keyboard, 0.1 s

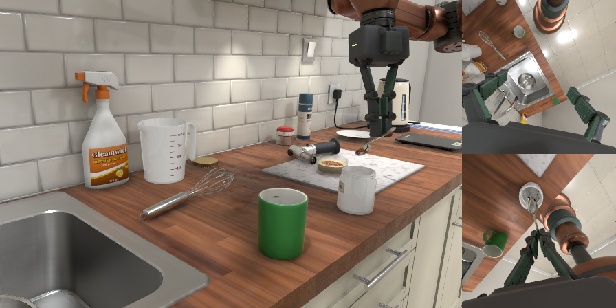R 283 129 727, 5 97 -25, 98 0 19, 7. L -45 -270 404, 0 100 0, 2 0 -100, 138. Camera 317, 1 25 97, 100 -2 0

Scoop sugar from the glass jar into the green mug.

R> a1 f1 w2 k2 e1 x7
